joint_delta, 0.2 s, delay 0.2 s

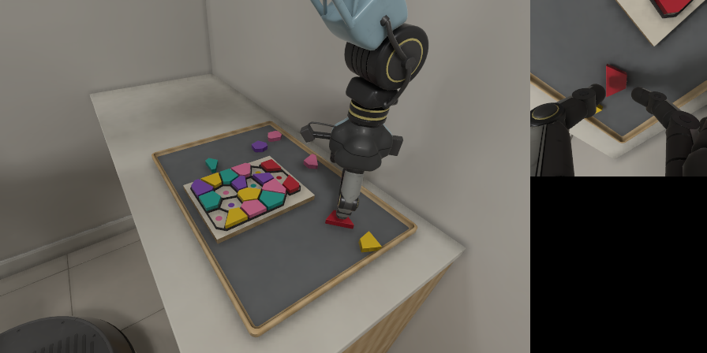R joints 15 59 5 78 -6 44 -55, 843 -157 68, 0 0 -100, 67 74 0, 34, tips 0 -30 176, 30 125 157, 0 28 178, -30 125 157. Torso joints 582. Camera 508 -448 444, 37 70 -62, 89 -45 2

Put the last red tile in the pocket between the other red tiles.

R499508499499499491501493t500504500i500501500m500496500r500500500
